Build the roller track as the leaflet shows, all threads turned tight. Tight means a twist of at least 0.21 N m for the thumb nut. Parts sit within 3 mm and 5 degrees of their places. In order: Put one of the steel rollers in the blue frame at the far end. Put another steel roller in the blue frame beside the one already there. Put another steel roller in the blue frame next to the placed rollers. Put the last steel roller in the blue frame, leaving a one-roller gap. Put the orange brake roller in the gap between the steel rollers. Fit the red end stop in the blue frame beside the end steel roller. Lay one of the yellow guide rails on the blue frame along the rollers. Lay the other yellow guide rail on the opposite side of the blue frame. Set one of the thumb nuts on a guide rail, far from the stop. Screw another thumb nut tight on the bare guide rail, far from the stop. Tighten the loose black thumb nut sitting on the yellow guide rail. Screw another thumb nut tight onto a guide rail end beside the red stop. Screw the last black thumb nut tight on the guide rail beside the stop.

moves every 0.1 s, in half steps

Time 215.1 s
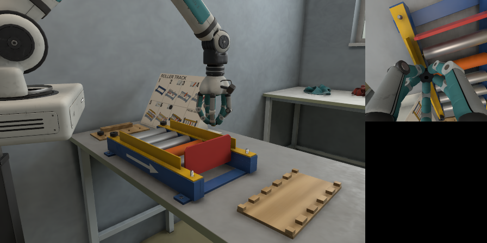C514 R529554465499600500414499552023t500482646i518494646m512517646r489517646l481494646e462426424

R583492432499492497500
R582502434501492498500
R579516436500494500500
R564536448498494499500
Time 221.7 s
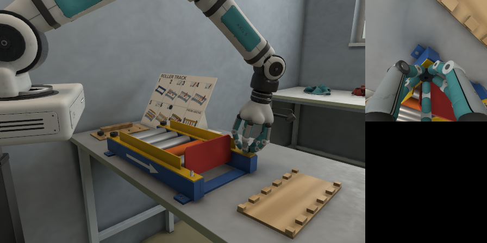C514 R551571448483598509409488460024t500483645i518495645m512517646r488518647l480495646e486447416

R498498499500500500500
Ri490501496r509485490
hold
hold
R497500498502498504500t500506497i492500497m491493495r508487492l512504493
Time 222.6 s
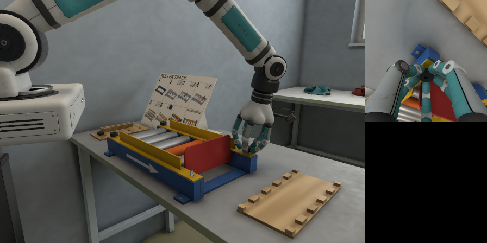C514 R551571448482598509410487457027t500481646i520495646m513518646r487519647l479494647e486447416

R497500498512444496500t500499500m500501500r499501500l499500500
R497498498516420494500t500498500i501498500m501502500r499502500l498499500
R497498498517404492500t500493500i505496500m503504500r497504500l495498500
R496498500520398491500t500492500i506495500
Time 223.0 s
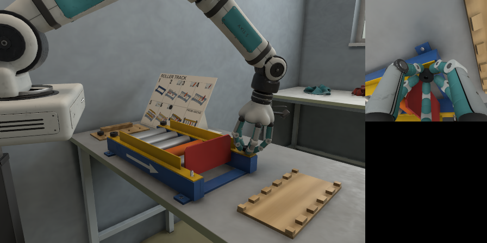C514 R551572448481598509445497416031t500478646i522494645m514520646r486520647l477493647e486448416

R498496499521396490500i506497501m502502500r498502499
R499498497521396490500t500498500i502499501
R499498497521396490500
R499498497520396491500
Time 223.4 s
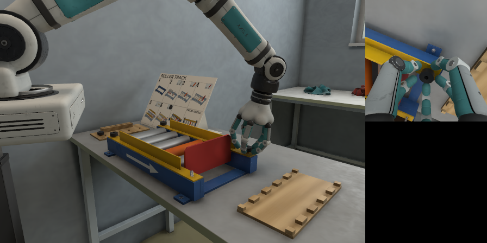C514 R551572448481598509519513403039t500472646i526491646m516522646r484522646l474492647e486447416

R499496497519396489500
R499498497519396489500
R498498496520398491500t500500501
R499498497520398491500
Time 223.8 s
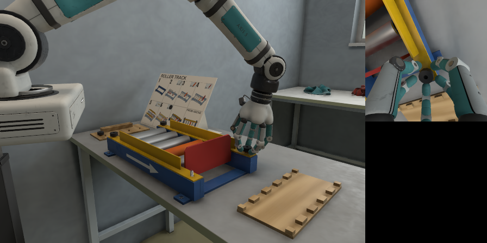C514 R551571448482598509582520446039t500473646i526491646m516522646r484522646l474492647e486447416

R499498497521396490500
R498498499521396490500
R498498499521396490500
R498498499519396489500
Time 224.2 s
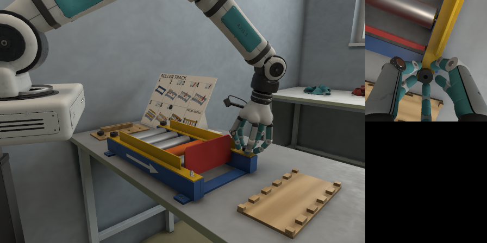C514 R551571448482598510597516521039t500473647i526491646m516522646r484522646l474492647e486447416

R498498496518396490500
R495500497518396490500i501497501
R498498499521396490500
R498496499521396490500
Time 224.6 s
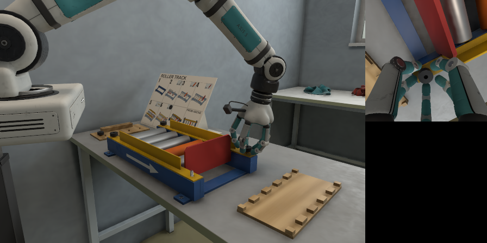C514 R551571448482598510555502584039t500473647i526491647m516522646r484522646l474492647e486447416

R499498497518396490500
R499498497518396490500
R498498499521396490500
R497498498521398490500
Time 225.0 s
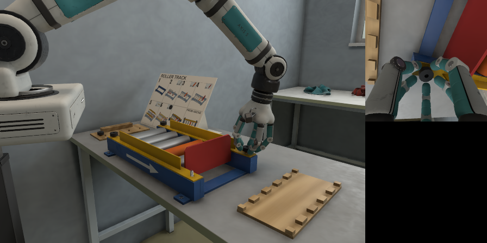C514 R551571448482598510481486597038t500473647i526491647m514521646r484522646l474492647e486447416

R497500498519398489500m503501501
R499500497519396489500m501501501
R499500497520396491500
R499498497520396491500
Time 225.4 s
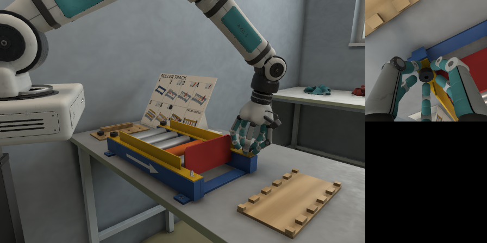C514 R551572448481598510414479546039t500473647i526491647m516522647r484522646l474492647e486448416

R498498499518408490500
R498498499514424492500
R495500497508452495500r501503501
R497500498504480498500
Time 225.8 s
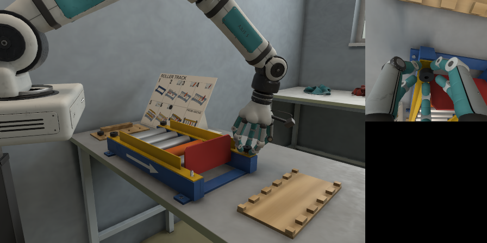C514 R551572448481598509402481501039t500473647i526491647m516523647r484521646l474492647e486448416

hold
hold
Rt500503500i498501500m498497500r501498500l503500500
Rt500506500i495502500m497495500r503496500l505501500
Rm497495500
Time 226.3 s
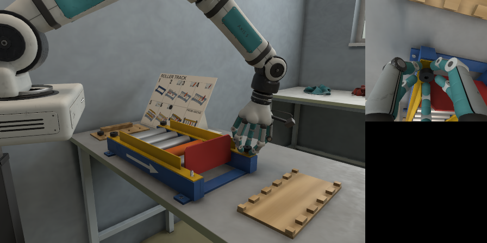C514 R551572448481598510402481499035t500475647i525492647m515521647r485521647l476492647e486448416

R499498497500506500500t500506500i495502500m496495500r503496500l505502500
R499498497496528502500t500506500i495502500m496495500r503496500l505502500
R498498499490556505500t500501500i499500500m496495500r503496500l505502500
R497498498484580506500m499499499r500499500l505502500
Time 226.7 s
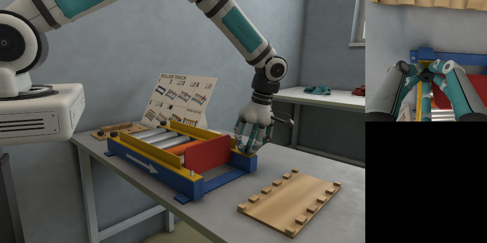C514 R551572448481598510404480520026t500480648i521493648m513517648r487518647l480494647e486448416

R497498498482596510500t500505497i494502497m495495496r503496497l504501497
R498500499482602510500t500510495i488505494m492491493r505492495l509502494
R498500499481604511500t500514494i484506492m489487492r508488493l514503492
R497498498481604511500m489487491
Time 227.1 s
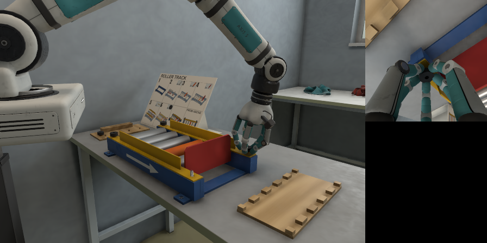C514 R551572448482598510445481581024t500480647i520493647m513516647r489516646l481495646e486447416

R497498498479604510500m489488492r507490494
R497498498479604510500t500512494l513502494
R497498498481604511500
R497498498481604511500
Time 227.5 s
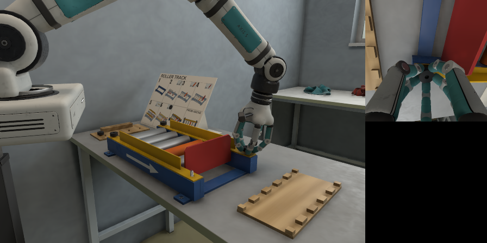C514 R551572448482598510519493598023t500480647i520493648m513515647r489515645l482495646e486447416

R497498498481604511500i484506491r506492496l513501494
R496498500481604511500
R496498500481604511500
R496498500481602511500
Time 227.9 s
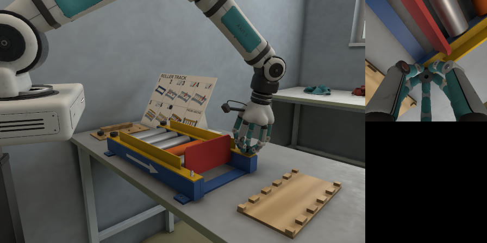C514 R551572448483598510582508557022t500480648i520493648m513514647r489514645l481495646e486447416

R496498500480602513500m489491493r505494497l514500494
R496498500480604513500
R496498500481604511500
R496498500481604511500t500513493m490492494r507494497l516501492
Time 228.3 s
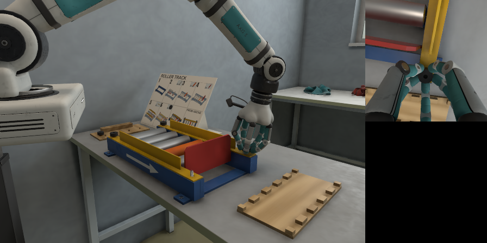C514 R551572448483598509597518483022t500480648i519493647m511514646r488514645l480494647e486447416

R496498500483604513500
R496500500483604513500
R497500498483604513500t500513493i486503493m493491496r509494496l517501491
R496500500483604513500
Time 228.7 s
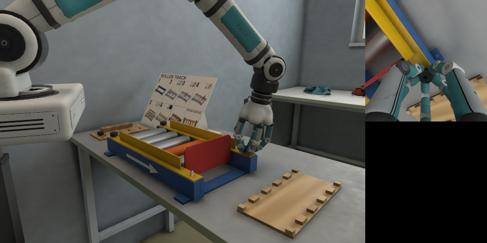C514 R551572448483598509556517419023t500480648i519494646m510515645r487515646l480493648e486447416

R496500500483604513500
R496500500481604511500
R497500501480604513500t500513493r510492494l518501490
R497500501483604513500
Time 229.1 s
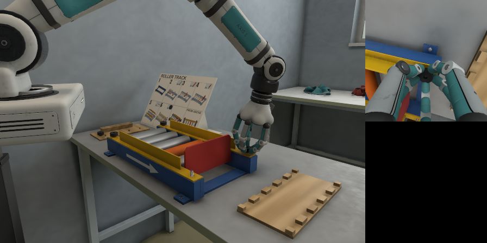C514 R551572448482598509482505402023t500481647i518494646m510516646r487516647l480494647e486447416

R496500500483604513500
R496500500483604513500
R496500500484592511500
R496500500487576509500i487501493m492489493r511490492l518501490
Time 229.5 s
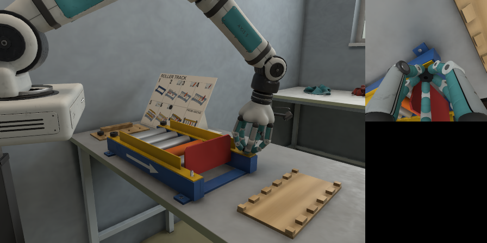C514 R551572448482598509421491440023t500482646i518494646m511516647r487517647l480494647e486447416

R496500500491548506500
hold
R497500501501504503500
Rt499511495i487502495m491489493
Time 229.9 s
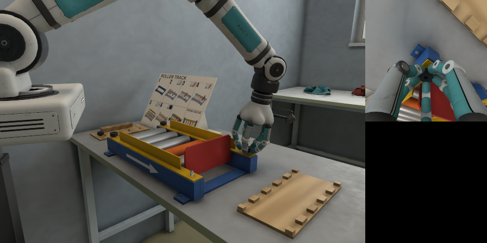C514 R551572448482598509410487459023t500482646i519494645m511516647r488517647l481495647e486447416

R498498499500500500500
hold
hold
hold
hold
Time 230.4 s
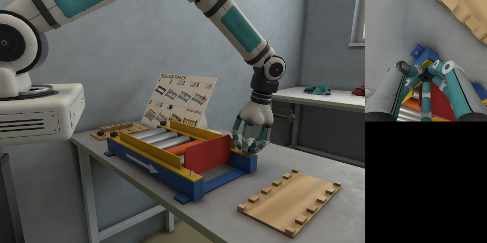C514 R551572448483598509409488459023t500482646i519494646m511516647r488517647l481495647e486447416

R498498499500500500500t499510495m490489493r511488492
hold
hold
hold
R498500499502498504500t499506497i493501497m494493496r507493495l511500495
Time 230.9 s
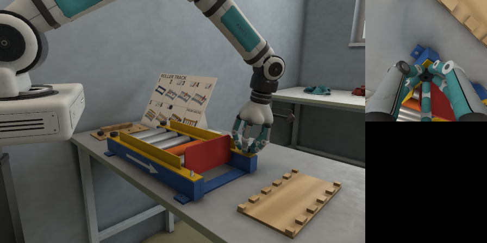C514 R551572448483598508409488460023t500482646i519494646m511517647r488517648l481495647e486447416

Rt500501499i499500499m499499499r501499499l502500499
R496500500t500499500i500499500m500501500r500501500l499500500
R496500500503494502500i501499500
R497500498507472500500t500499500m500501500r500501500l499499500
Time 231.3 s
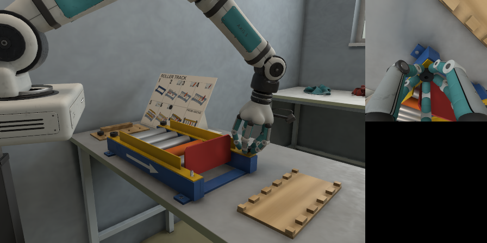C514 R551572448482598509410487457027t500480647i521493646m512518648r487518648l479495647e486447416

R497500498512444496500t500499500i501500500m500501500r499501500
R497500498516420494500t500496500i503499500m503503500r498503500l496499500
R498498499518404490500t500492500i507498500m505505499r497504499l494498500
R498496499521398490500m504503499
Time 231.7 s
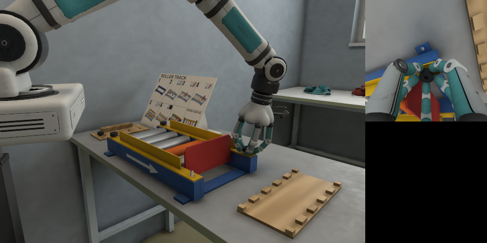C514 R551572448481598509445498416033t500476647i523493646m514520647r485521648l477493647e486448416

R499496497520396491500t500496500i504499500l496498500
R498498496518396490500i500500501r499501500
R498498499521396490500
R498496499521396490500i499500500
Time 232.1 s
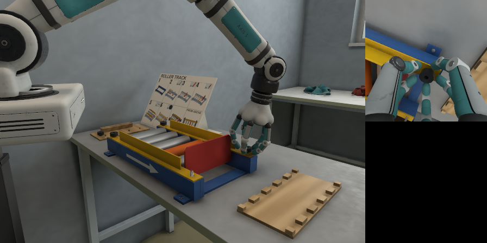C514 R551572448481598509519513403040t500472647i527492647m516522647r484523647l474492647e486447416

R499498497521398490500
R499498497521398490500
R499498497518396490500
R499498497518396490500
